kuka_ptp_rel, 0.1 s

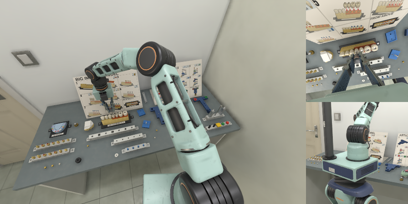R joints -17 57 41 75 -38 63 -134, 491 391 138, -1 0 -100, 27 -96 0, 16. Torso joints 406. Base. Camera -1 133 741, 67 -2 -74, -3 -100 0

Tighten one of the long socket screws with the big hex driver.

PTP_REL {A1 0.03, A2 0.06, A3 -0.06, A4 0.07, A5 -0.02, A6 -0.13, A7 -0.02}
GRIP(0.4)
